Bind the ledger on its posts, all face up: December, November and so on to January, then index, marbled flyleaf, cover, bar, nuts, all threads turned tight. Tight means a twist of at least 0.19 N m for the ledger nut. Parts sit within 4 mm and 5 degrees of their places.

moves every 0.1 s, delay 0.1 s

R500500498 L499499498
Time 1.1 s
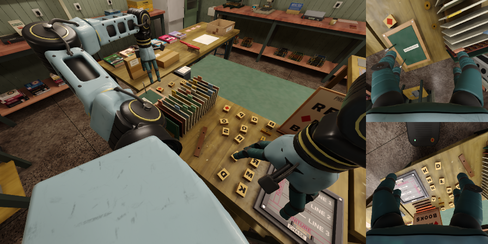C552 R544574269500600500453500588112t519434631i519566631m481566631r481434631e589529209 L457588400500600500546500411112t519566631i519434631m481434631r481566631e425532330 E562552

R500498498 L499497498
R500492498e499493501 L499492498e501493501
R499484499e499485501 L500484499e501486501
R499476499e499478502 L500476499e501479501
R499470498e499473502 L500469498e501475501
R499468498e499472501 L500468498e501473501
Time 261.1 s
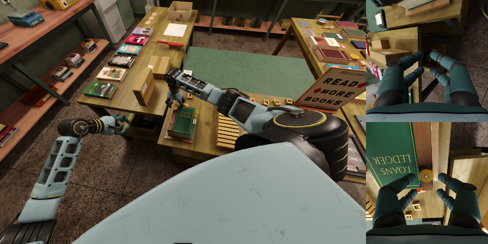C560 R486656372500600500401500516042t519471631i519529631m481529631r481471631e545592322 L423639328533579551486557419011t519513631i519486631m481486631r481514631e403602223 E470560

R490499496500429500500
R490499494500428500500
R492499492500428500500
R493499490500428500500
R495499489500429500500e502491506
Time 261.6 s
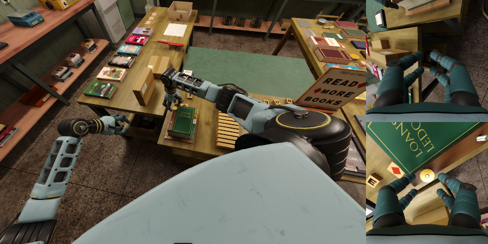C560 R482656370500600500436500423042t519471631i519529631m481529631r481471631e543589324 L423639328533579551486558419011t519513631i519486631m481486631r481514631e403602223 E470560

R497499488500429500500
R500499488500429500500
R502499487500429500500
R505499488500432500500
R505501490500441500500
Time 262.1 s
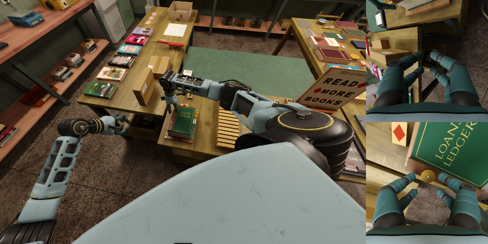C560 R481656366500600501533500406042t519471631i519529631m481529631r481471631e546586326 L423639328533579551486558419011t519513631i519486631m481486631r481514631e403602223 E470560

R505502493500453500500
R504502495500468500500
R503501497500480500500
hold
hold
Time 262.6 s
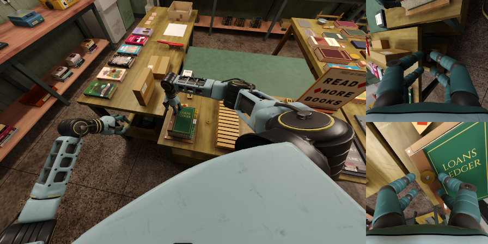C560 R483656363500600501578500438042t519471631i519529631m481529631r481471631e549585327 L423639328533579551486557419011t519513631i519486631m481486631r481514631e403602223 E470560

hold
hold
Rt500510500i500490500m500490500r500509500
Rt500512500i500488500m500488500r500512500
Rt500512500i500488500m500488500r500512500
Rt500503499i500496499m500496499r500503499
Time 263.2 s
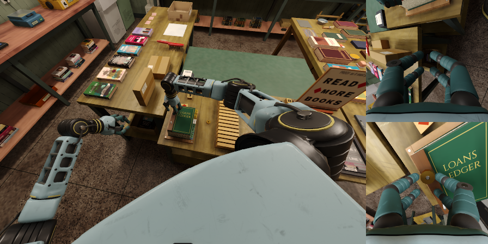C560 R483656363500600501579500439025t519480631i519521632m481520631r481479631e549585327 L423639328533579551486558419011t519513631i519486631m481486631r481514631e403602223 E470560

Rt500505497i500489495m500491496r500508496
Rt500513494i500477490m500481491r500518492
Rt500518492i500470486m500475487r500525488
Rm500481490r500519490
Rt500519492i500469485m500485492r500515492
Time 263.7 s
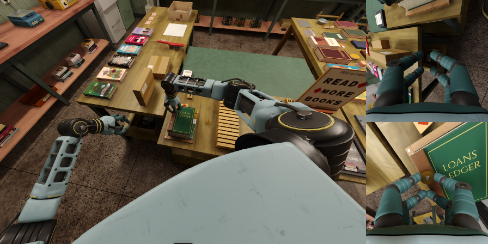C560 R483657363500600500579500439020t519483630i519519631m481505625r481494626e549585327 L423639328533579551486557419011t519513631i519486631m481486631r481514631e403602223 E470560

R500498499500502500500
R499498499500506500500
R498498501500516500500
R497498502500528500500
R496498504500543500500
R496499507500555500500
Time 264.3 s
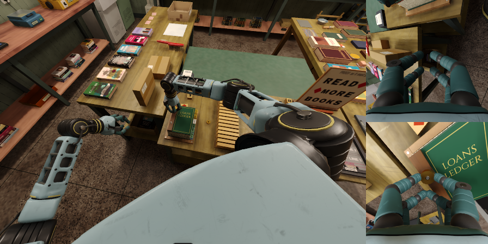C560 R482656364500600500569500428019t519483630i519519631m481505626r481494626e548585327 L423639328533579551486557419011t519513631i519486631m481486631r481514631e403602223 E470560

R496499508500564500500
R498498510501569500500
R500498510501571500500
R502499510501571500500
R504499509500571500500
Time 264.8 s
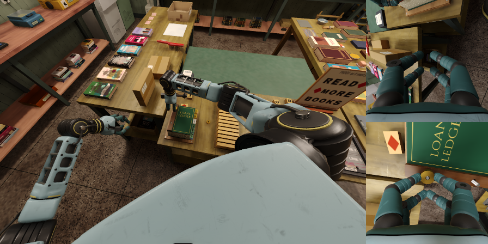C560 R481657368500600500487500401019t519483630i519519631m481505626r481494626e544587325 L423639328533579551486557419011t519513631i519486631m481486631r481514631e403602223 E470560

R506498508500571500500
R508498507500572500500e499503498
R509498505501572500500
R510498503501572500500
R511499501500572500500
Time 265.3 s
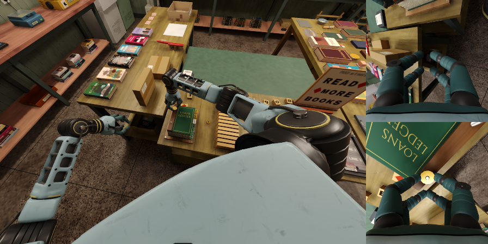C560 R484657371500600500408500460019t519483630i519519631m481505626r481494626e543590324 L423638328533579551486557419011t519513631i519486631m481486631r481514631e403602223 E470560

R511499499500572500500
R511499497500572500500
R510499495500572500500
R509499493500572500500
R507499491500572500500
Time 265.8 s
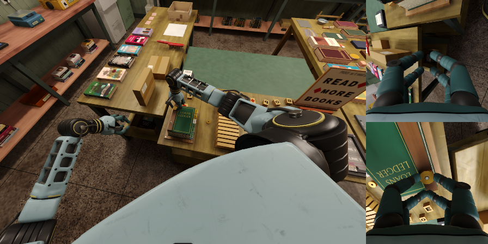C560 R488657371500600500419500559019t519482630i519518631m481505626r481494626e546594321 L423638328533579551486558419011t519513631i519486631m481486631r481514631e403602223 E470560

R505499490500572500500
R503499489500572500500e500512488
R501499489500571500500
R499499489500571500500
R496499489500572500500
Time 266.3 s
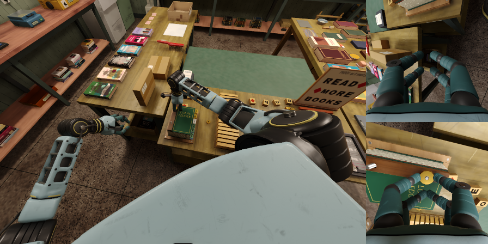C560 R490657367500600500509500600019t519482630i519518631m481505626r481494626e548600315 L423639328533579551486558419011t519513631i519486631m481486631r481514631e403602223 E470560

R494499490500572500500
R492499491500572500500
R491499493500572500500
R490499495500572500500
R489499497500572499500e475504489
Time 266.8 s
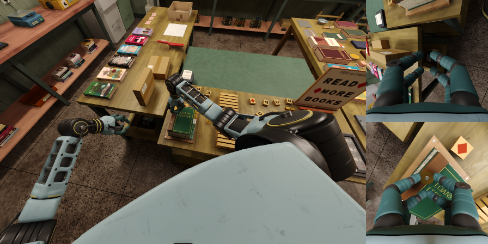C560 R488657363499600500590501543019t518482630i519518631m481505626r481494626e542605308 L423639328533579551486557419011t519513631i519486631m481486631r481514631e403602223 E470560

R489499499500568499500
R491499501500559500500
R493499502500546500500
R495499501501532500500
R497499500501519500500
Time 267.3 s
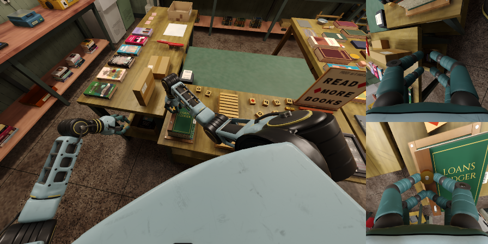C560 R484657363500600500589500454019t518482630i519518631m481505626r481494626e533607304 L423639328533579551486557419011t519513631i519486631m481486631r481514631e403602223 E470560

R499499500501510500500
hold
hold
hold
Rt500516494i500474488m500488494r500513494
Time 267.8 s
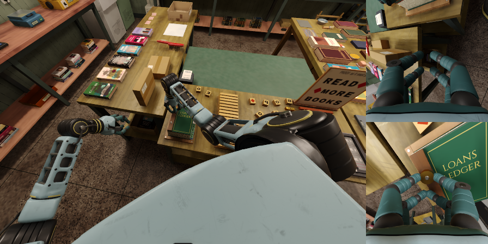C560 R483657363500600500579500439020t519482630i519518631m481505626r481494626e531607303 L423638328533579551486558419011t519513631i519486631m481486631r481514631e403602223 E470560

Rt500507498i500488496m500495498r500505498
Rt500499500i500501500m500501500r500499500
Rt500497500i500503500m500502500r500497500
Rt500495500i500504500m500504500r500496500
Rt500489500i500509499m500516502r500486502
Rt500492501i500509500m500518504r500484504
Ri500506500m500517504r500485504
Ri500502500r500490502
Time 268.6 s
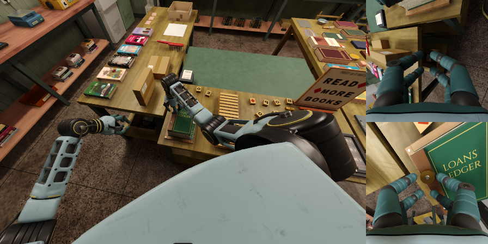C560 R483657363500600500579500439038t519472631i519527631m481517628r481483628e531607303 L423639328533579551486558419011t519513631i519486631m481486631r481514631e404602223 E470560

Rm500506501r500494501
hold
R501499499500498500500m500502500r500497500
R501499498500496500500
R502498498500489500500r500499500
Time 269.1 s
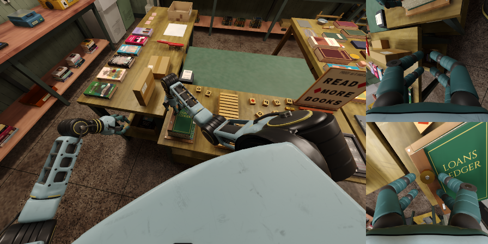C560 R483657363500600500580500440041t519471631i519529631m481528631r481472631e531607303 L423639328533579551486558419011t519513631i519486631m481486631r481514631e403602223 E470560

R503497497500479500500
R506497497500464500500
R509498496500451500500
R511499497500440500500
R512499498500434500500
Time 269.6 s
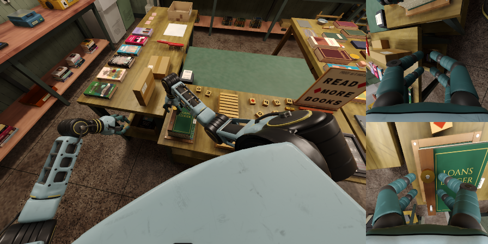C560 R485656362500600501598500480041t519471631i519529631m481528631r481471631e534607304 L423639328533579551486558419011t519513631i519486631m481486631r481514631e404602223 E470560

R512499501500430500500
R512499503499429500500
R510500506499429500500
R509499507499429500500
R507499509500429500500
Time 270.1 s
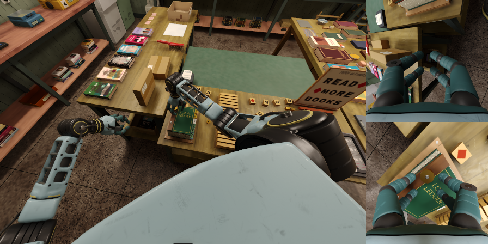C560 R489656364500600500570500572041t519471631i519529631m481528631r481471631e543605309 L423638328533579551486558419011t519513631i519486631m481486631r481514631e403602223 E470560

R505499510500429500500
R503499510500429500500
R500499510500429500500
R498499510500429501500
R496499509500429500500
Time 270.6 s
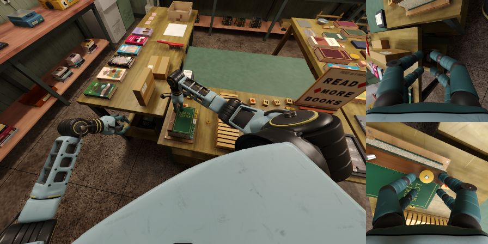C560 R490656368500600500474500597041t519471631i519529631m481528631r481471631e547599316 L423638328533579551486558419011t519513631i519486631m481486631r481514631e403602223 E470560

R494499508500430500500
R491499506500429500500
R490499505500429500500
R490499503500429500500
R489499500500429500500
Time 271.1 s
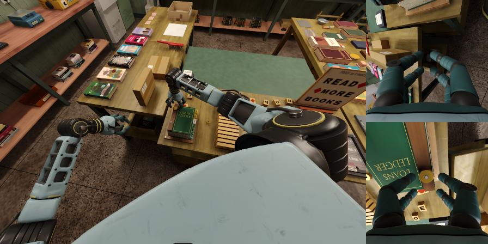C560 R487656371500600500404500528041t519471631i519529631m481528631r481471631e546593321 L423638328533579551486557419011t519513631i519486631m481486631r481514631e403602223 E470560

R489499497500429500500e493488509
R490499495500429500500
R491498493500429500500
R493499491500429500500
R494499490500429500500
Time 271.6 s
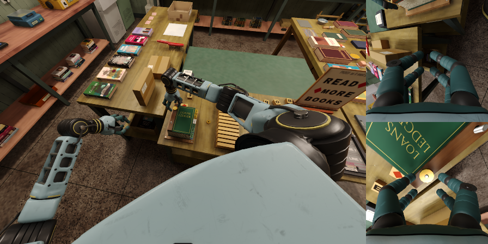C560 R482656370500600500426500432041t519471631i519529631m481528631r481471631e543589324 L423638328533579551486557419011t519513631i519486631m481486631r481514631e403602223 E470560

R496499489500429500500
R498499488500429500500
R500499487500429500500
R503500488500430500500
R504500489500436500500
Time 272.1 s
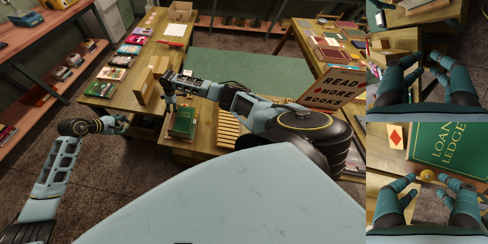C560 R481656366500600500520500402041t519471631i519529631m481528631r481471631e545587326 L423638328533579551486558419011t519513631i519486631m481486631r481514631e403602223 E470560

R505501491500446500500
R505501494500461500500
R504501496500474500500
R502501498500486500500
R501500498
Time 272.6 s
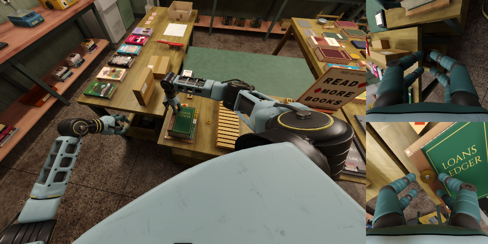C560 R483656363500600500575500434041t519471631i519529631m481528631r481471631e548585327 L423638328533579551486558419011t519513631i519486631m481486631r481514631e403602223 E470560

hold
hold
Rt500504500i500497500m500497500r500503500
Rt500512500i500488500m500489500r500511500
Rt500512500m500489500r500511500
Ri500488500m500489500r500511500
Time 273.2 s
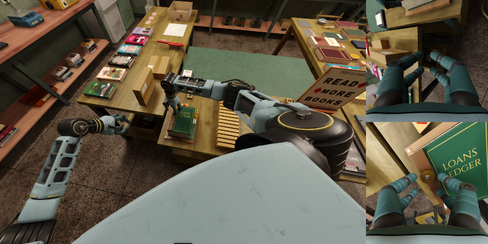C560 R483656363500600500577500437034t519475631i519526631m481525631r481474631e549585327 L423638328533579551486558419011t519513631i519486631m481486631r481514631e403602223 E470560

Ri500498500m500496500r500504500
Rt500500499i500500499m500496500r500504500
Rt500507498i500489497m500493498r500507498
Rt500515494i500477491m500482492r500518492
Rt500521491i500468485m500474486r500526486
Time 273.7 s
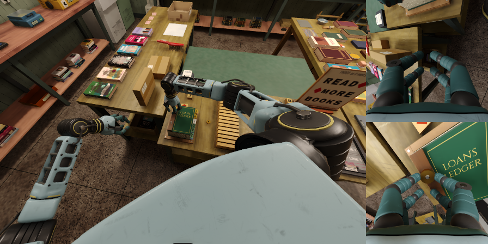C560 R483656363500600500577500437021t519482631i519520631m481513630r481487630e549585327 L423638328533579551486557419011t519513631i519486631m481486631r481514631e403602223 E470560

R501499499500501500500t500521491i500468484
R500499499500503500500t500521490
R499499500500511500500i500468484r500517491
R498499501500522500500
R497499504500537500500t500521491
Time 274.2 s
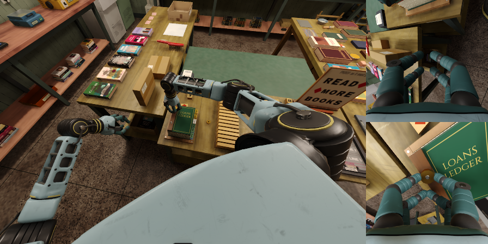C560 R482656363500600500573500431019t518483631i519519631m481505627r481495627e548586327 L423638328533579551486557419011t519513631i519486631m481486631r481514631e403602223 E470560

R496499506500550500500
R497499507501559500500
R498499509501564500500e489502498
R500499509501567500500e490501498
R502499509500568500500
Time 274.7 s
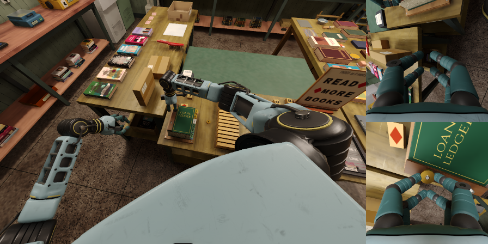C560 R481657367500600500506500400019t518483631i519519631m481505627r481495627e545587325 L423638328533579551486557419011t519513631i519486631m481486631r481514631e403602223 E470560

R504499509500569501500
R506499508500569500500
R507499507500569500500
R508499505500568500500
R509499503501568500500
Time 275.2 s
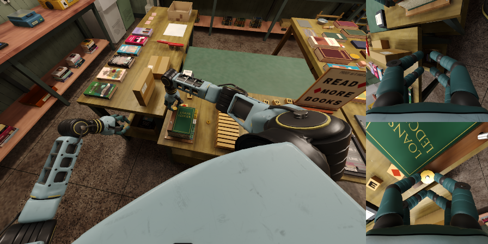C560 R483657371500600500419500441019t518483631i519519631m481505627r481495627e543589324 L423639328533579551486557419011t519513631i519486631m481486631r481514631e403602223 E470560

R510499501501568500500
R511499499500569500500
R510499497500569500500
R510499495500569500500
R509499494500568500500
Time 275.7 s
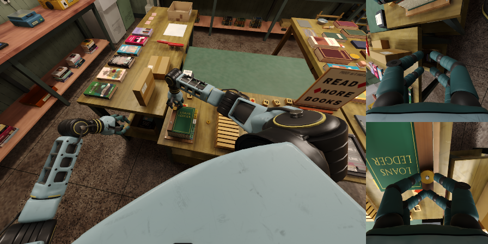C560 R487657371500600500406500535019t518483631i519518631m481505627r481495627e545593322 L423639328533579551486557419011t519513631i519486631m481486631r481514631e403602223 E470560

R507499492500568500500e505510492
R506499491500568500500
R504500491500562500500
R502500492500554500500
R501499492500547500500
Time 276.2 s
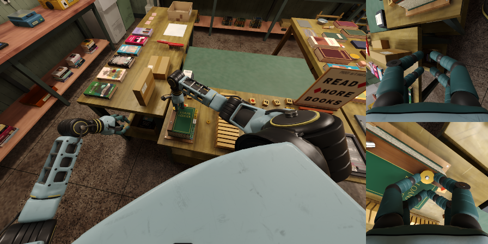C560 R490657368499600500473500596019t518483631i519518631m481505627r481495627e548597318 L423638328533579551486558419011t519513631i519486631m481486631r481514631e403602223 E470560

R500499493500543500500
R500500494500535500500
R500499496500526500500
R500499497500519500500
R501499500500493500500
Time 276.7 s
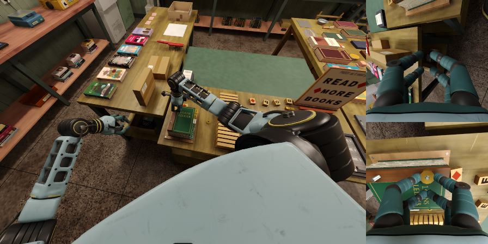C560 R490657366499600500526500597019t518483631i519518631m481505627r481495627e547601314 L423638328533579551486558419011t519513631i519486631m481486631r481514631e403602223 E470560

hold
hold
hold
hold
Rt500511496i500483493m500491495r500509495
